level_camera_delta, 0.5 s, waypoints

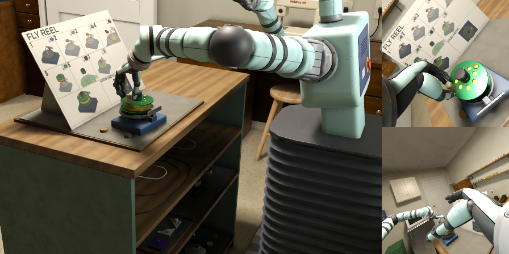R 164 269 1651, -9 14 -99, -92 -40 3, 81, tips 13 -10 103, 18 89 104, 3 90 105. L -160 484 1317, 2 100 2, 82 0 -57, 24, tips 13 -22 105, 20 -58 106, 6 -58 105. Camera 601, 1 40 92, 100 -3 0

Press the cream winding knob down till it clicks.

R500500500500500500500 L501480499510499509501t500500500m500500500
